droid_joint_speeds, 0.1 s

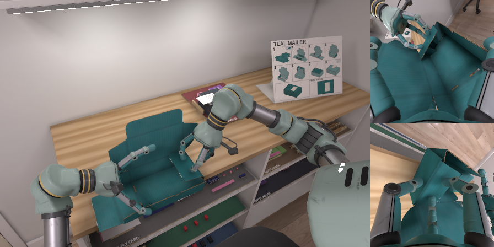R joints 69 39 -56 101 -122 106 115, 508 -121 77, 2 47 -88, 3 88 47, 45, tips 0 -30 147, 27 15 146, -27 15 146. L joints 40 16 -13 94 -127 112 155, 515 35 96, -2 -93 -37, -86 20 -46, 142, tips 0 102 134, 88 -51 134, -88 -51 134. Torso joints 256. Base. Camera 67 169 650, 68 -40 -62, -49 -87 3

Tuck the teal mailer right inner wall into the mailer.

[0.00, 0.00, 0.00, 0.00, 0.00, 0.00, 0.00, 0.67, 0.000, 0.000, 0.000, 0.000, 0.000, 0.000, 0.000, 0.000, 0.000, 0.01, 0.01, -0.01, -0.05, 0.01, -0.01, -0.04, 0.00, 0.000, -0.047, 0.032, -0.042, 0.020, 0.034, 0.033, 0.018, 0.031, 0.000, 0.000, 0.000, 0.00]
